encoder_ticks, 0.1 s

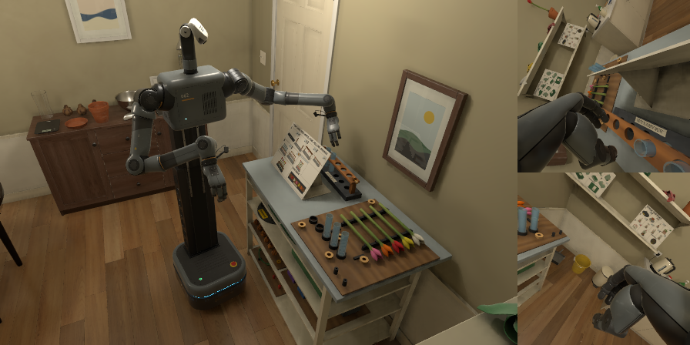R joints 16 27 -44 124 0 -96 59, 488 -86 294, -1 0 -100, 99 -11 -1, 25, tips 17 26 123, 25 67 125, 6 68 125, -13 40 67. L joints -25 51 43 78 91 -71 -93, 306 720 239, 24 28 -93, -78 63 -2, 42, tips 17 -18 123, 26 -76 125, 6 -77 125, -13 -40 67. Torso joints 910. Base. Camera 1551 -531 1186, -71 42 -56, 51 86 0
2230,2357,1545,3459,2044,960,2724,25,17,26,123,25,67,125,6,68,125,-13,40,67,1760,2633,2532,2935,3085,1241,985,42,17,-18,123,26,-76,125,6,-77,125,-13,-40,67,910,0,0,2048

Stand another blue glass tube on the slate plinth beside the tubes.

2230,2357,1545,3457,2045,961,2724,25,17,26,123,25,67,125,6,68,125,-13,40,66,1765,2630,2498,3026,3033,1300,1157,42,17,-17,123,26,-76,124,6,-77,125,-13,-40,67,911,0,0,2048
